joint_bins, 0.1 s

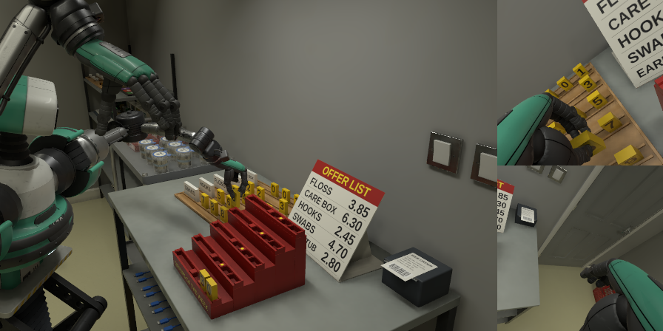R joints 137 44 -66 82 -93 115 -143, 455 -235 499, 0 0 -100, 100 0 0, 96, tips 15 -12 123, 21 106 124, 4 106 125, -13 107 122, -28 104 102. L joints 126 78 -113 116 59 -83 79, 509 390 120, 0 1 -100, -76 -65 0, 9, tips 15 -35 124, 24 -59 126, 6 -59 125, -10 -41 57, -21 -40 52. Torso joints 215. Base. Camera 698 -833 660, -11 93 -34, 99 11 -1

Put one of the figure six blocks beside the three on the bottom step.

128 128 128 128 128 128 128 255 128 128 128 128 128 128 128 128 128 128 128 128 128 128 128 133 120 129 135 134 120 138 0 128 128 128 128 128 128 128 128 128 128 128 128 128 128 128 128 128 128 128
